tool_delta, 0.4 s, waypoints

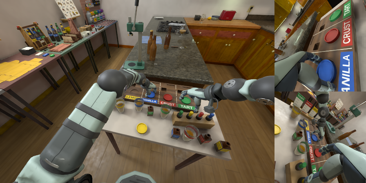R 247 391 299, 0 100 0, -45 0 89, 73, tips 12 -4 104, 20 82 105, 5 82 105, -9 34 55. L 97 539 505, -1 100 -1, -79 -1 -61, 67, tips 13 1 104, 20 -80 106, 5 -77 105, -9 -35 48. Base. Camera 579, 0 71 70, 100 0 0

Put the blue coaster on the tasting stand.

R500500500500500500499t500501500i500499500m500500500 L501501485500500500505t500501500i500499500m500492500r500501508 B500500500
